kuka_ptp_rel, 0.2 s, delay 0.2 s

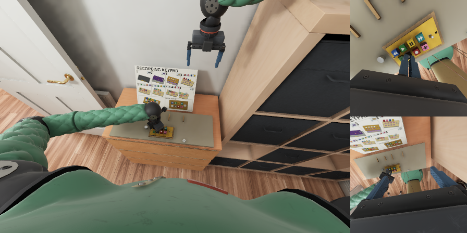R joints 127 30 -125 120 113 -64 74, 638 -60 460, 0 0 -100, 0 -100 0, 110. L joints 39 49 -75 127 49 -89 27, 496 159 69, 0 0 -100, -72 -69 0, 5. Torso joints 837. Camera 134 9 803, 54 5 -84, 10 -100 0

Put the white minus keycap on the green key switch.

R: PTP_REL {A1 -0.11, A2 0.02, A3 -0.06, A4 -0.06, A5 -0.07, A6 0.06, A7 -0.06}
L: PTP_REL {A1 -1.26, A2 -5.58, A3 0.86, A4 -1.45, A5 -0.48, A6 -5.02, A7 15.00}
L: GRIP(30.7)
SET_torso({t1 0.9})
